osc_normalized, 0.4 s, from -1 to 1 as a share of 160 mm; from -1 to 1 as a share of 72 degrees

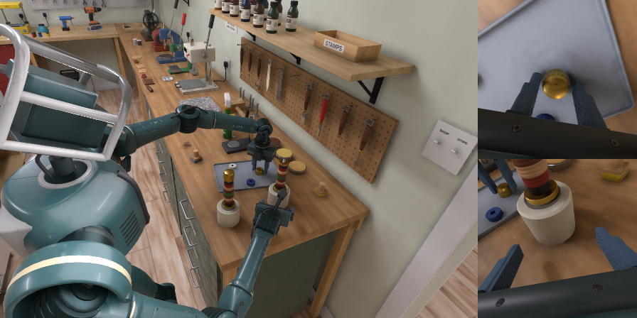R 586 121 46, 50 72 -49, 82 -57 0, 98. L 610 368 26, 0 0 -100, 71 -70 0, 44. Base. Camera 235 -525 778, 24 77 -59, 96 -27 3

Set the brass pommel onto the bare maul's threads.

[0.000, 0.000, 0.000, 0.000, 0.000, 0.000, -0.77, -0.002, 0.000, -0.028, 0.000, 0.000, 0.000, 0.21, 0.000, 0.000, 0.000]
